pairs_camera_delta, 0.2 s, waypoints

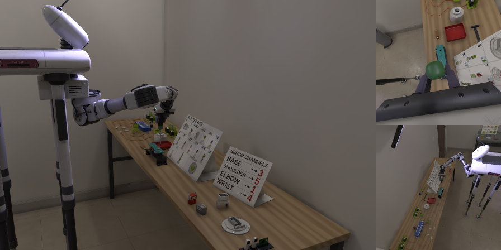R -159 -26 1850, -30 64 70, 88 -9 47, 33. Base. Camera 741, 3 -96 -27

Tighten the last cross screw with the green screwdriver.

position x=-2 y=+1 z=+1 rotation rx=+0.5 ry=-14.9 rz=-4.1 grip=-32 | base forward=+0 left=+0 turn_left=+0.0
